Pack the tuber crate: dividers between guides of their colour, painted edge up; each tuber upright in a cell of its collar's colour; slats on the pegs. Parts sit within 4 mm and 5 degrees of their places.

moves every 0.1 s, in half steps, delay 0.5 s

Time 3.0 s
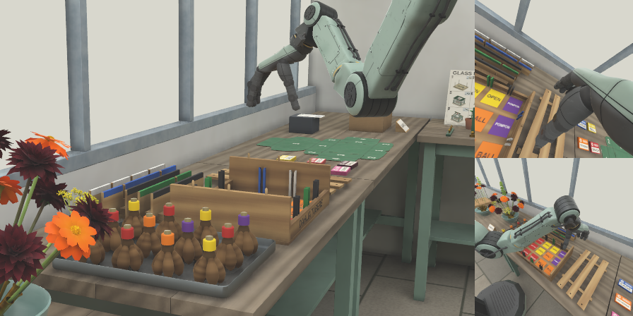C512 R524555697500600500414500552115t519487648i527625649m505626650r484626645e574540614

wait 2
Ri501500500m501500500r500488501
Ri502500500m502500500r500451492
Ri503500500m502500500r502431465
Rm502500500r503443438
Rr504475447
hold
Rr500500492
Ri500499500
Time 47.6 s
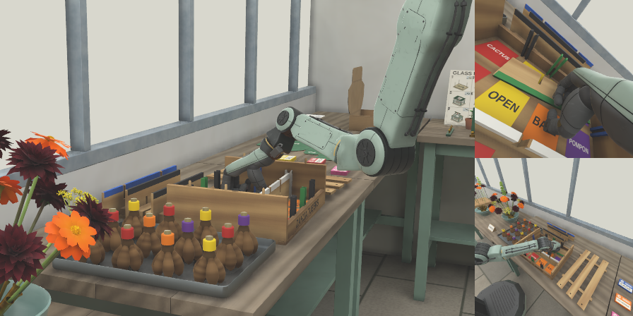C512 R503619663496600501406496534001t522532628i528551607m508552590r487548580e576565581

Ri500498497
Ri499499497
R495500502i499499497
R489502503i499499497
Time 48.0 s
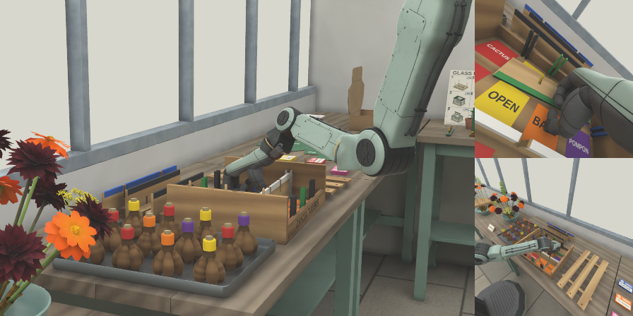C512 R503619663496600501406496534000t522532628i528549603m508552590r487548580e576565581

R487502503t500500501i499499497
R488502501i500499497
R488502498i500499497
R487502495i500499497
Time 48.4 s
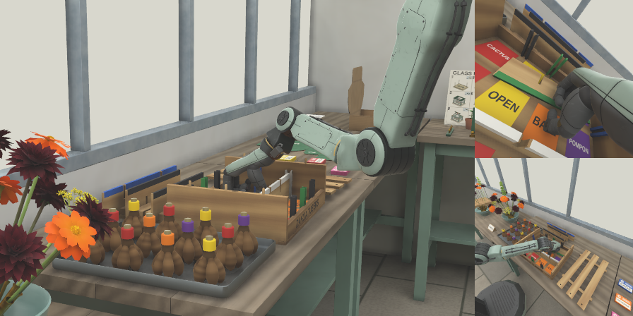C512 R503619663496600501406496534000t522532628i527547599m508552590r487548580e576565581

R486502493i499499497
R487502491i500499497
R488502492i500499497
R490502493i500499497
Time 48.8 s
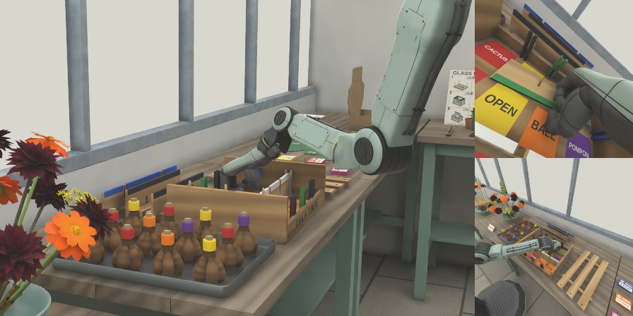C512 R500619663496600501406496534000t522532628i527545595m508552590r487548580e575565582

R492502494i500499497
R494502495i500499497
hold
hold
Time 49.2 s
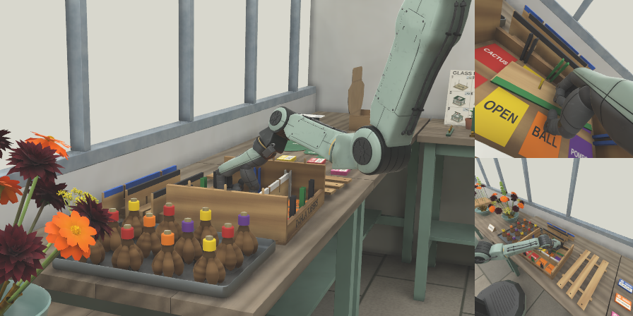C512 R498619661497600501406496534000t522532629i526544591m508552590r487548580e574565582

hold
R496502500
R494502499
R494500499
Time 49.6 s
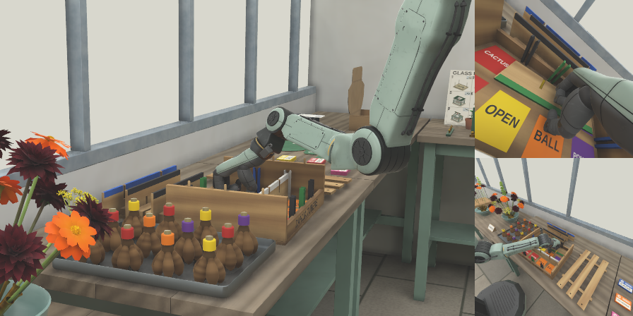C512 R496619660496600501406496534000t522532629i526543587m508552590r487548580e574565581

R495500497
R495502497
R496500498
hold
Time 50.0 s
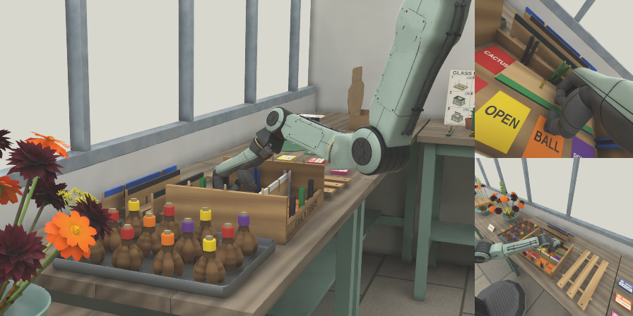C512 R496619660496600501406496534000t522532629i526543587m508552590r487548580e574565581

R497498501501500503500
R499494502502500505500
R500490500503500506500
R500486500503500508500
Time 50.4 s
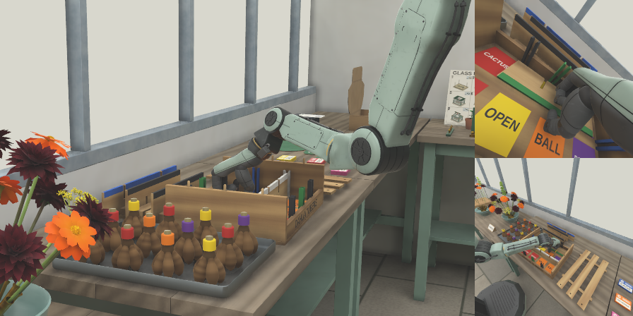C512 R495619660496600501406496534000t522532629i526543587m508552590r487548580e573565581

R500484500503500511500
R497484501503500511500
R496484503503500511500
R496482503505500512500
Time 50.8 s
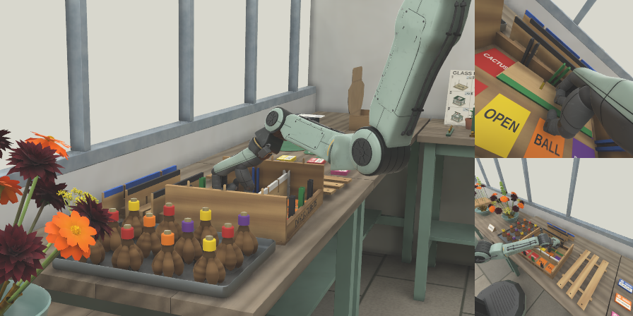C512 R495618660493600502406493534000t522531629i526543587m508552590r487548580e574565580

R496482500504500513500
R496482500504500513500
R495484502506500514500
R492484503505500516500
